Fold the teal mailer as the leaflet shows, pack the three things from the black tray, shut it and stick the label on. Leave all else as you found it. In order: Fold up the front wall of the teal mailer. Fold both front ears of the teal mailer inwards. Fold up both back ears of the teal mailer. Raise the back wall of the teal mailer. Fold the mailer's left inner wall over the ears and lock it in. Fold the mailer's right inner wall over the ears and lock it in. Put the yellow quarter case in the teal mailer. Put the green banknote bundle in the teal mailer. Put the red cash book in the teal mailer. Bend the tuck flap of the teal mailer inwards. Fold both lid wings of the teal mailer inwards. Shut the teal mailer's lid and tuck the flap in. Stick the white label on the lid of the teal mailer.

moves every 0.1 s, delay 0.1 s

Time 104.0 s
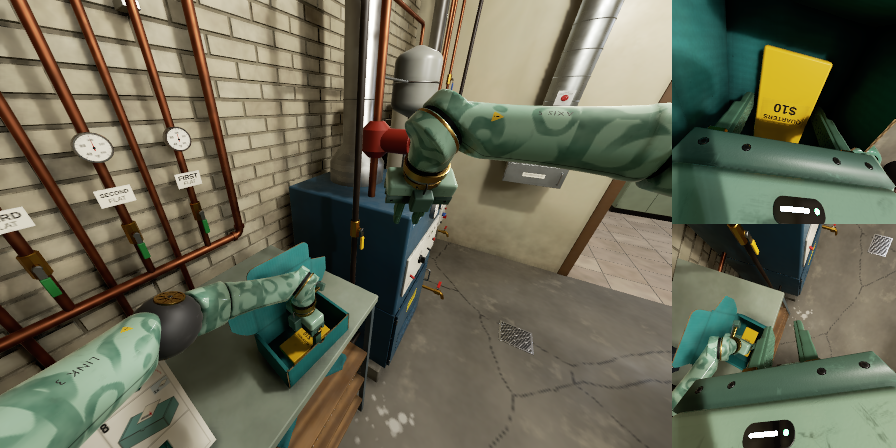C528 R541554355505588547600499491028e593510283 L480654356499600500573501432080e439571304 E505528

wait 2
L501485499
L502465498
L502453498
L502450495
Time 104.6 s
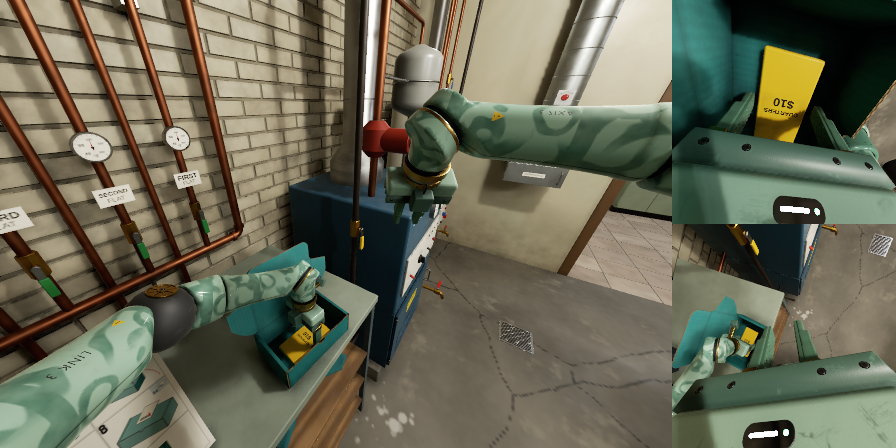C528 R541554355505588547600499491028e593510282 L480644355499600500573501432079e433563306 E505528

L507444489
L512437483
L509437480
L502439481
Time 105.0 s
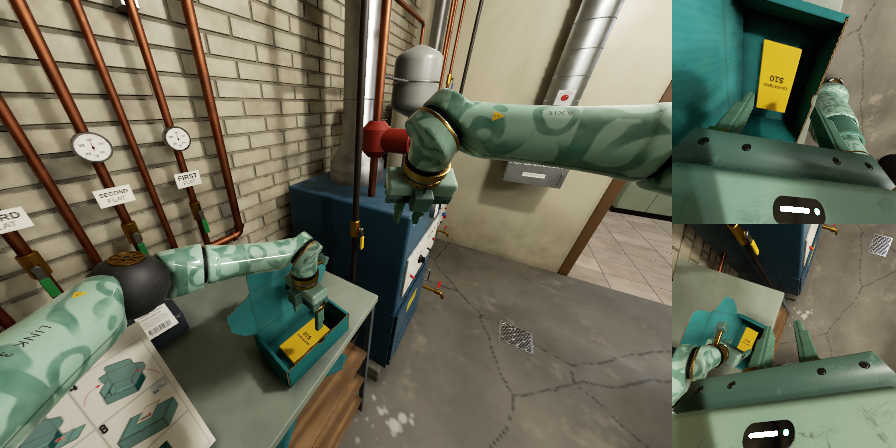C528 R541554355505588547600499491028e593510283 L484619350499600501573501432079e427548307 E505528

L493442482499497500500e482468496
L484444482499494501500e478470493
L471446480499492501500e467471487
L460449477500490500500
